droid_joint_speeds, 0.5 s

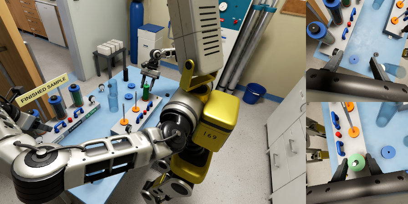R joints 89 74 -91 122 -71 68 -48, 356 -206 136, -1 47 -88, 100 2 0, 48. L joints 119 58 -122 71 -47 80 -73, 511 341 224, 8 -46 -88, -98 -17 0, 72. Torso joints 440. Base. Camera -17 498 717, 31 -69 -66, -88 -47 8

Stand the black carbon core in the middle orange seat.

[0.19, 0.00, 0.18, -0.05, 0.17, 0.24, 0.18, 0.52, 0.00, 0.00, 0.00, 0.00, 0.00, 0.00, 0.00, 0.35, 0.000, 0.000, 0.000, 0.000]
